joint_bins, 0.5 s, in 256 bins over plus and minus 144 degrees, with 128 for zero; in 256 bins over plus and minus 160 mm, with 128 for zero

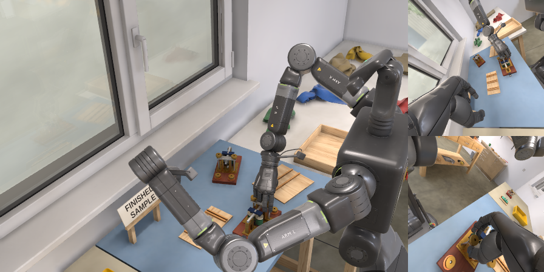R joints 119 7 -146 116 31 9 59, 299 18 95, 0 0 -100, -20 98 0, 32, tips 15 24 124, 24 70 126, 7 71 126, -9 40 66, -22 40 59. L joints 68 53 -21 78 97 -114 -49, 449 381 343, 0 -1 -100, -26 97 -1, 17, tips 15 -24 124, 15 -69 126, 7 -43 74, -10 -40 66, -21 -40 59. Torso joints 369. Base. Camera -118 1156 1167, 43 -72 -54, -87 -49 -4

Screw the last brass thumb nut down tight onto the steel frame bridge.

124 125 132 116 97 152 135 64 128 132 128 128 124 128 128 125 128 128 128 128 128 128 128 128 128 128 128 128 128 128 45 128 128 128 128 128 128 128 128 128 128 128 128 128 128 128 128 128 128 128
